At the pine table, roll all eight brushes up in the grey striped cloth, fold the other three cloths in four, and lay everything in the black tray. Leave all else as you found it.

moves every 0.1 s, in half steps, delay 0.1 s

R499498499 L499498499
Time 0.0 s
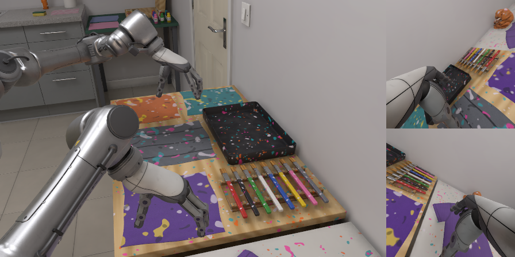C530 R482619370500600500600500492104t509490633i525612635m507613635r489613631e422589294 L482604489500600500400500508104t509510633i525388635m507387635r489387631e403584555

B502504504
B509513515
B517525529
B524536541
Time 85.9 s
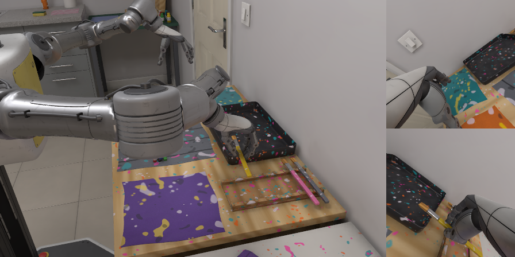C530 R524634453512599503597487521008t517539634i524564635m507562635r489561632e478559364 L476604570500600500403500478104t509510633i525388635m507387635r489387631e380584610

R423496546498500507500t500511497
R428498544t500511497
R431500544498498504500t500511497
R431500547498498504500t500511496
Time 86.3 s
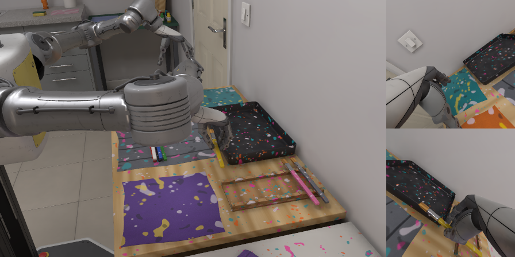C530 R508633463509600502597490521008t517539634i524564635m507562635r489561632e481559373 L476604570500600500403500478104t509510633i525388635m507387635r489387631e380584610

R432500551500498506500t500511496
R428502555500496506500t500511496
R427504556498496504500t499511497
R427506556498496504500t499511497
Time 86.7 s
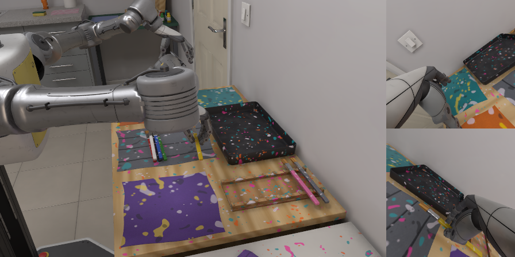C530 R493634474506600502597494523008t517539634i524564635m507562635r489561632e484560385 L476604570500600500403500478104t509510633i525388635m507387635r489387631e380584610

R429506556500496506500t499511497
R432506557500494506500t499511496
R437508552498494504500t499511496
R441508548498496504500t499511496
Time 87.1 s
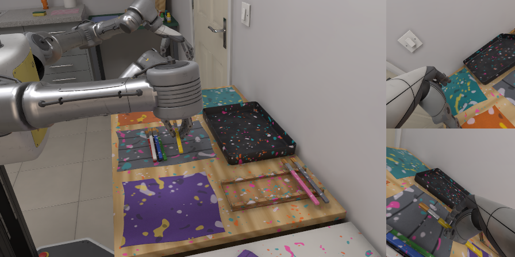C530 R478635486503600501596497526008t517539634i524564635m507562635r489561632e486562402 L476604570500600500403500478104t509510633i525388635m507387635r489387631e381584610

R448508541t499511497
R457508536500498503500t499511497
R468510528t499511497
R477510519501498501500t499511496
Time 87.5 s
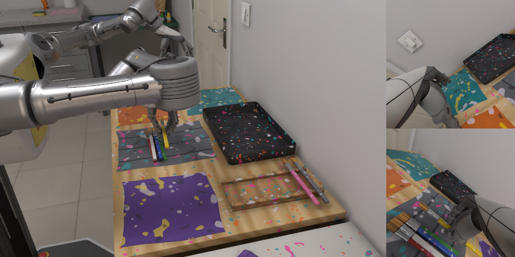C530 R466638496500600500596500528008t517539634i524564635m507562635r489561632e485565418 L476604570500600500403500478104t509510633i525388635m507387635r489387631e381584610

R486514511t499511496
R493518507t499511496
R497522503t499511497
R496522501t499511497
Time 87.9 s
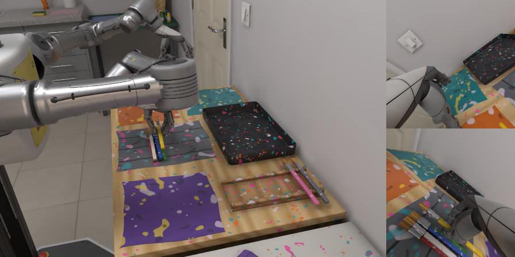C530 R463641499500600500596500529008t517539634i524564635m507562635r489561632e484568421 L476604570500600500403500478104t509510633i525388635m507387635r489387631e381584610

R496518501t499511497
R497512500t499511496
R499506499t499511496
Rt499511496
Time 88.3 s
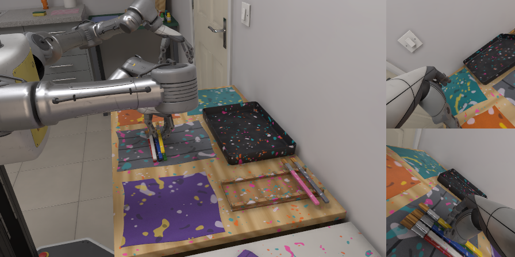C530 R463645500500600500596500529008t517539634i524564635m507562635r489561632e484570422 L476604570500600500403500478104t509510633i525388635m507387635r489387631e381584610

Rt499511497
Rt499511497
Rt499511497
R499498499499498499500t499511496
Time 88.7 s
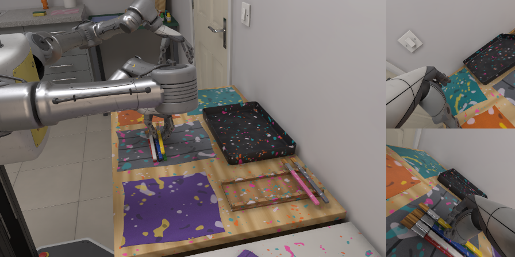C530 R463645500500600500596500529008t517539634i524564635m507562635r489561632e484570422 L476604570500600500403500478104t509510633i525388635m507387635r489387631e381584610

R500500500t499511496
R501502499500498500500t499511496
R501502499500496500500t499511496
Rt498511497
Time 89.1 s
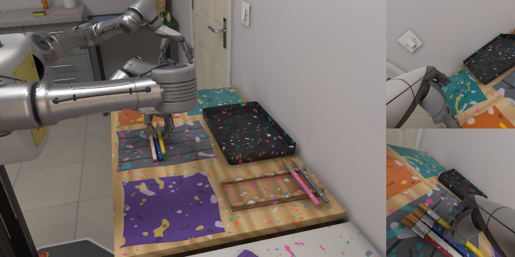C530 R463646500500600500595500530008t517539634i524564635m507562635r489561632e484570422 L476604570500600500403500478104t509510633i525388635m507387635r489387631e381584610

R499500499t498511497
Rt498511497
Rt498511496
Rt498511496
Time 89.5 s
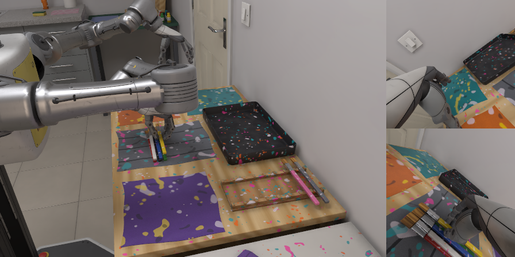C530 R463646500500600499595500532008t517539634i524564635m507562635r489561632e484570422 L476604570500600500403500478104t509510633i525388635m507387635r489387631e381584610

Rt498511496
Rt499508497i500495498m500498499r500499500
Rt499503500i500498500m500499500
R500498497500498500500t500499500i500501500m500501500r500501500
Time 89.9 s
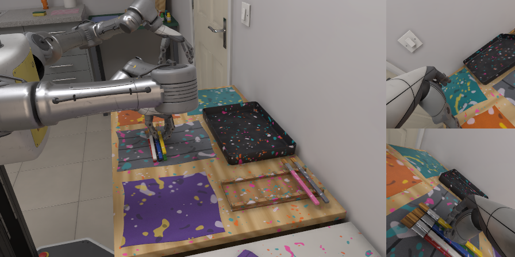C530 R463646500500600499595500532008t517539634i525563635m507562635r489561632e484570422 L476604570500600500403500478104t509510633i525388635m507387635r489387631e381584610

hold
Ri500502500m500502500r500502500
Rt500499500r500502500
Rt500497500i500503500m500503500r500503500
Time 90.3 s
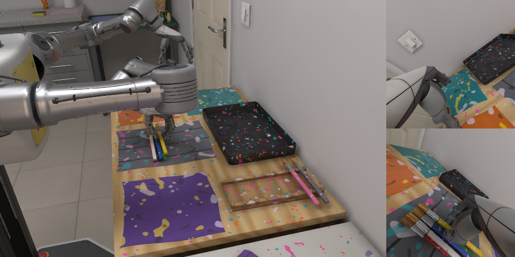C530 R464646500500600499595500532011t516537634i525565635m507564635r489562632e484570421 L476604570500600500403500478104t509510633i525388635m507387635r489387631e381584610

Rt499495500i500505500m500505500r500507500
Ri500504500m500505500r500507500
Ri500502500
hold
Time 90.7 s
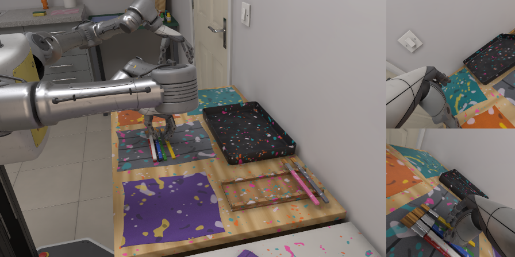C530 R464646500500600499595500532020t516533634i525570636m507568635r489568632e484570421 L476604570500600500403500478104t509510633i525388635m507387635r489387631e381584610

Rt500499500
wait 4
R497492497
R499484496
R500476494
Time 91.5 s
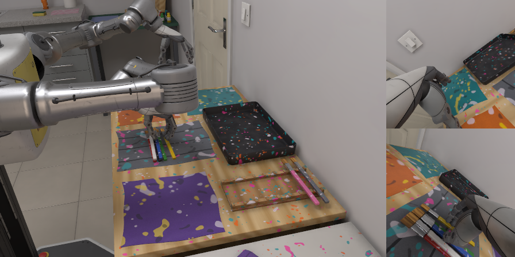C530 R464646500500600499595500532022t515532634i525570635m507570635r489570632e484570421 L476604570500600500403500478104t509510633i525388635m507387635r489387631e381584610

R503470492
R503470492
R504474490
R512480486501502499500
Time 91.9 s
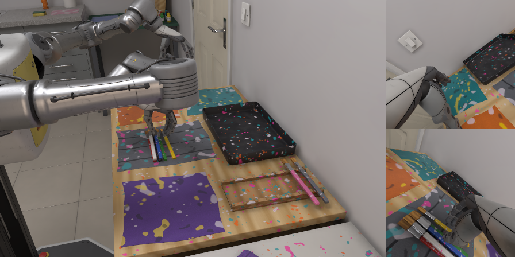C530 R464640499500600499595500532022t515532634i525570635m507570635r489570632e484566419 L476604570500600500403500478104t509510633i525388635m507387635r489387631e381584610

R517484481
R527488474501502499500
R538488467500504497500
R546488459500504497500
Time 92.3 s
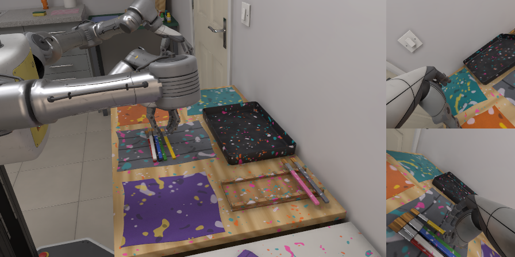C530 R468637495501600500595499531022t515532634i525570635m507570635r489570632e485563414 L476604570500600500403500478104t509510633i525388635m507387635r489387631e381584610

R553488454500504497500
R562490449502506496500
R566490448502506496500
R569490445502506496500
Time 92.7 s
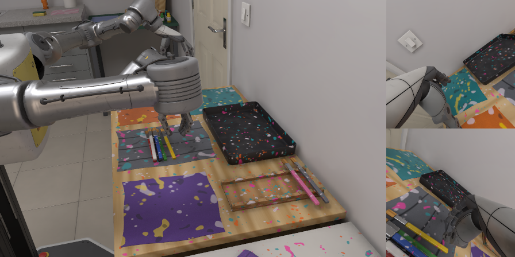C530 R480635486503600501596497528022t515532634i525570635m507570635r489570632e486561401 L476604570500600500403500478104t509510633i525388635m507387635r489387631e381584610

R572492445502506496500
R573494444503506494500
R573494444503506494500
R569494448502504496500
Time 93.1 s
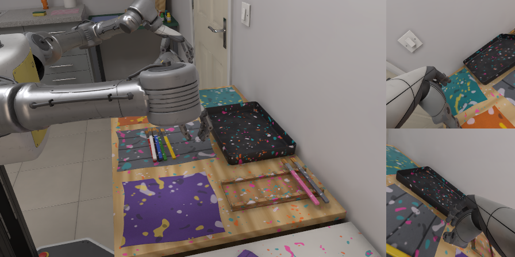C530 R496634475506600502597494524022t515532634i525570635m507570635r489570632e484559386 L476604570500600500403500478104t509510633i525388635m507387635r489387631e380584610

R568496452502502496500
R569498453502502496500
R572500453502502496500
R577500451500502494500
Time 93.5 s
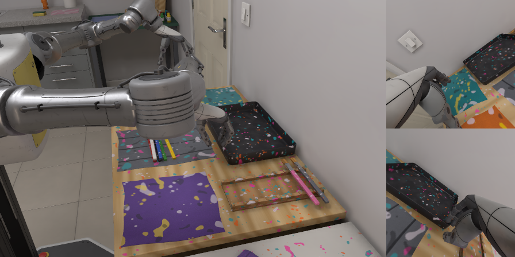C530 R511633466509600502597491522022t515532634i525570635m507570635r489570632e482558375 L476604570500600500403500478104t509510633i525388635m507387635r489387631e380584610

R583502451500502494500
R587504450503502494500
R590504450503500494500
R589504451502500493500
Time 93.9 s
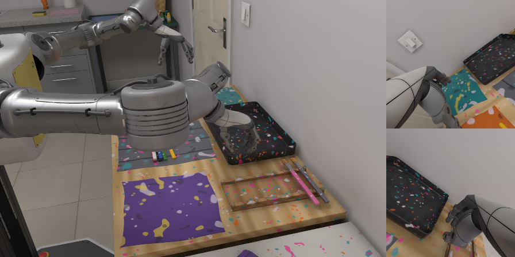C530 R529634456512599503597488520022t515532634i525570635m507570635r489570632e479559368 L476604570500600500403500478104t509510633i525388635m507387635r489387631e380584610

R587506452
R582508455502502496500
R574508459503502494500
R564508466
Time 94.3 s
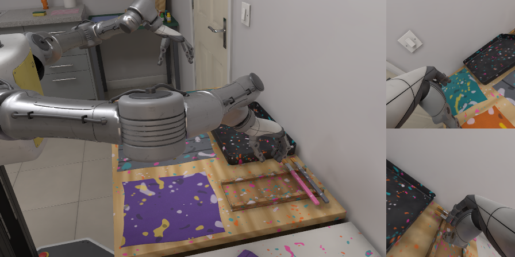C530 R548636446514599503597485520022t515532634i525570635m507570635r489570632e478562365 L476604570500600500403500478104t509510633i525388635m507387635r489387631e380584610

R554510470502500496500
R542510477
R527510482500500497500
R514516489
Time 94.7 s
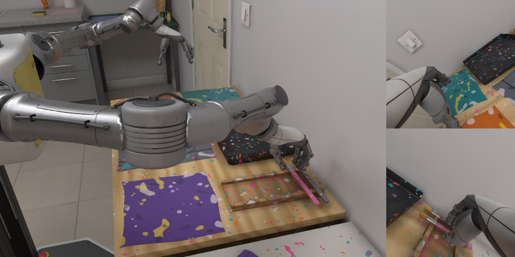C530 R561638440516599504597483520022t515532634i525570635m507570635r489570632e479565365 L476604570500600500403500478104t509510633i525388635m507387635r489387631e380584610

R507522493
R503522494
R502516496
R499508499
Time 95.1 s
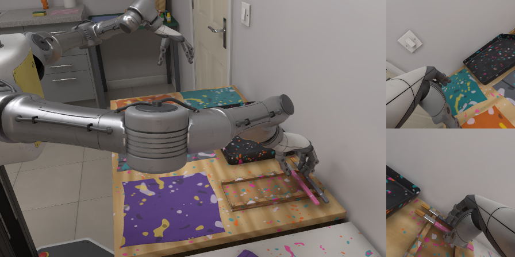C530 R563642439517598504596483520022t515532634i525570635m507570635r489570632e479568366 L476604570500600500403500478104t509510633i525388635m507387635r489387631e380584610

R497502500
hold
hold
R499500499
R499506499
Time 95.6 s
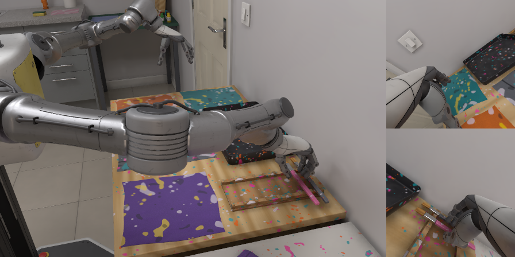C530 R563644439517598504596482520022t515532634i525570635m507570635r489570632e479569366 L476604570500600500403500478104t509510633i525388635m507387635r489387631e380584610

R499510499
R499510499
R499510499
R497510500
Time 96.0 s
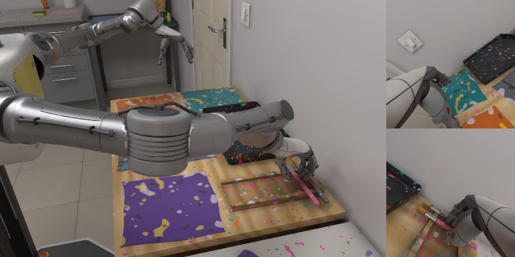C530 R564646438517598504596482520022t515532634i525570635m507570635r489570632e479570366 L476604570500600500403500478104t509510633i525388635m507387635r489387631e380584610

R497510500
R497510500
R499510499
R500504500
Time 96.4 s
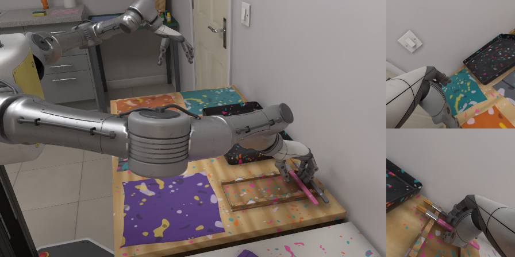C530 R564648439517598504596482520022t515532634i525570636m507570635r489570632e480571367 L476604570500600500403500478104t509510633i525388635m507387635r489387631e380584610

hold
hold
hold
R499498499499500499500t500503500i500497500m500497500r500497500
R501498499t500504499i500498499m500499499r500494500
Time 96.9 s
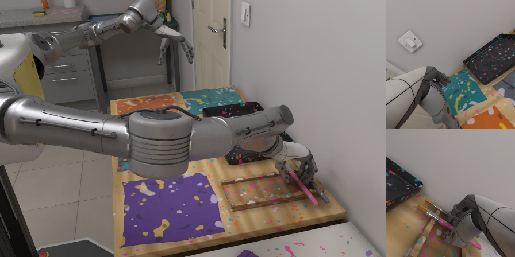C530 R564649439517598504596482520022t515532634i525570636m507570635r489570632e480572367 L476604570500600500403500478104t509510633i525388635m507387635r489387631e380584610

R503498500t501508498i500496499m500498499
Rt500502500i500498500m500498500r500498499
R500496500t500501501i500497501m500497501r500499499
Rt500500502i500497501m500496501r500498500
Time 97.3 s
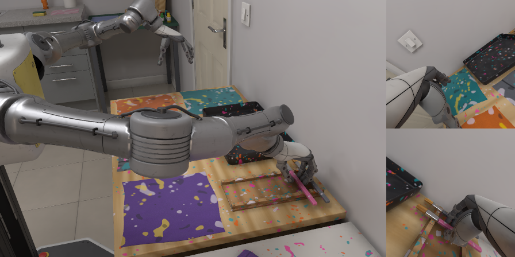C530 R565649439518598503596482520014t516537633i525566635m507567635r489565631e480572368 L476604570500600500403500478104t509510633i525388635m507387635r489387631e380584610

Rt500503500i500495500m500495500r500496500
Rt501505500i500494500m500494500r500496500
Rt500501500i500498500m500494500r500495500
R497500497499500501500t500504499i500498499m500499499r500499500
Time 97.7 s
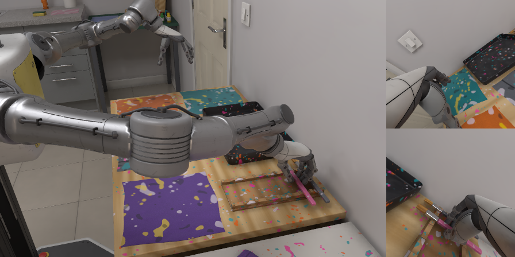C530 R565648439518598503596482520009t516537635i525562636m507562636r489562631e480572368 L476604570500600500403500478104t509510633i525388635m507387635r489387631e380584610

R497500497t501509497i499496498r500499500
R499500499500500500500t502514496i499494498m500499498r500498499
Rt501513496i499493498m500497499
Rt501512496
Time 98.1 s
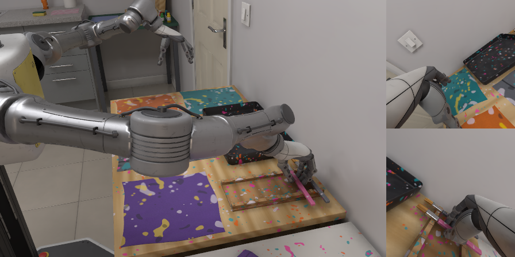C530 R565649439517598503596483520009t516538635i525562636m507562635r489561632e480572368 L476604570500600500403500478104t509510633i525388635m507387635r489387631e380584610

Rt501512496i499492497
Rt501512496
Rt501512496
hold
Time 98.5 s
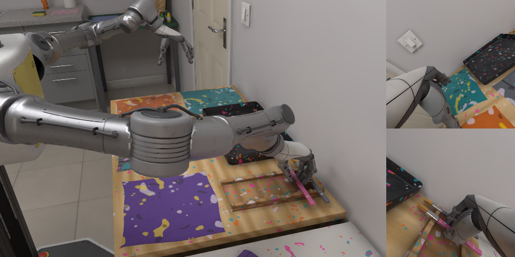C530 R565649439517598503596483520008t516538634i525562636m507562635r489561632e480572368 L476604570500600500403500478104t509510633i525388635m507387635r489387631e380584610

hold
R496492498
R496486498
R496478498
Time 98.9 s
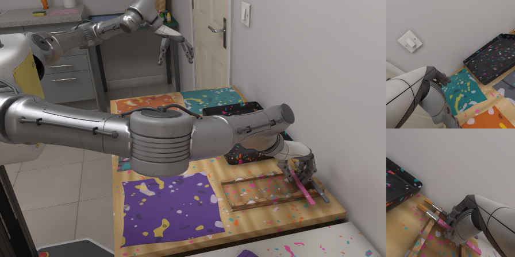C530 R565648439517598503596483520008t516538634i525562635m507562635r489561632e480571368 L476604570500600500403500478104t509510633i525388635m507387635r489387631e380584610

R494472500
R493466498
R492466500
R490470498
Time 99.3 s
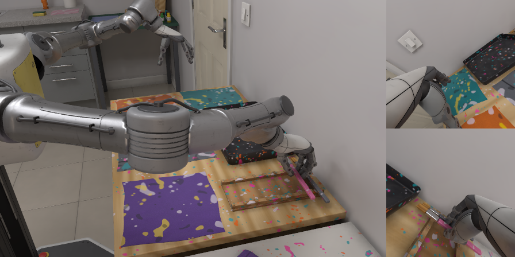C530 R564642439517598503596482520008t516538634i525562635m507562635r489561632e480568367 L476604570500600500403500478104t509510633i525388635m507387635r489387631e380584610

R490476498
R486482503
R477486505
R466488511500500503500
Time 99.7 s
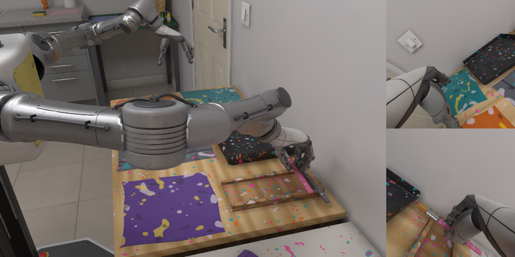C530 R561638439517598503596482520008t516538634i525562635m507562635r489561632e479565365 L476604570500600500403500478104t509510633i525388635m507387635r489387631e380584610

R456488515
R446490521
R439490526500498503500
R431490530498498504500
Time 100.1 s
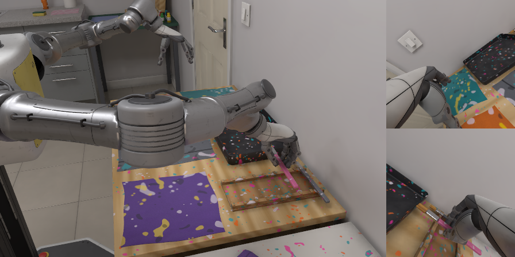C530 R552636443516599503597483520008t516538634i525562635m507562635r489561632e478563363 L476604570500600500403500478104t509510633i525388635m507387635r489387631e380584610

R426490532500500506500
R419492536500500506500
R416494536
R414494538498498504500
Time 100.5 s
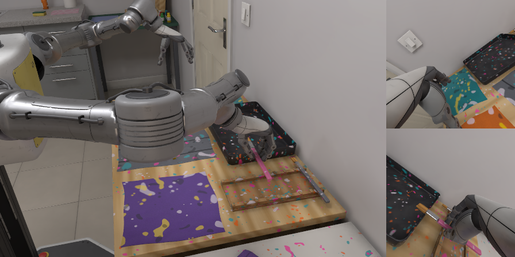C530 R536634450513599503597486521008t516538634i525562635m507562635r489561632e478561363 L476604570500600500403500478104t509510633i525388635m507387635r489387631e380584610

R417494538498498504500
R419496539500500506500e512490533
R420496541500500506500e513492537
R424496539500498506500
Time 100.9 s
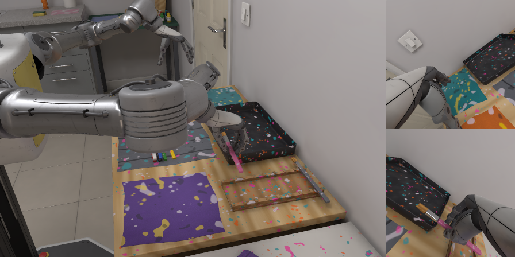C530 R518634458511599503597489521008t516538634i525562635m507562635r489561632e479559367 L476604570500600500403500478104t509510633i525388635m507387635r489387631e380584610

R428498538498498504500
R431500535498498504500
R433500537498498504500t501512497i499494498r500497499
R431500541498498504500
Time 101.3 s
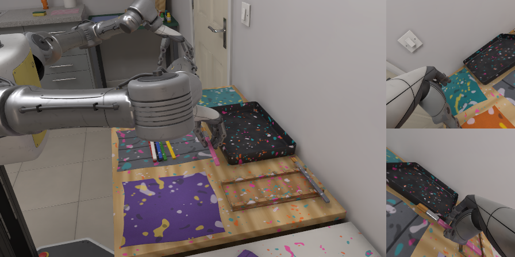C530 R503633466508600502597491522008t516538634i525562635m507562635r489561632e481558375 L476604570500600500403500478104t509510633i525388635m507387635r489387631e380584610

R430500545498496504500
R427502548500496506500t501513496
R424504548500496506500
R427504548498496504500
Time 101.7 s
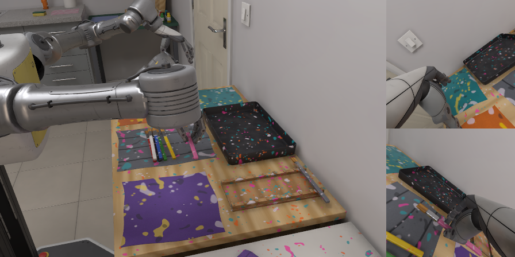C530 R488634476505600502597495525008t516538635i525562636m507561635r489560631e484559386 L476604570500600500403500478104t509510633i525388635m507387635r489387631e380584610

R427504548498496504500
R430504548498494504500
R433506545500494503500
R440508541500496503500
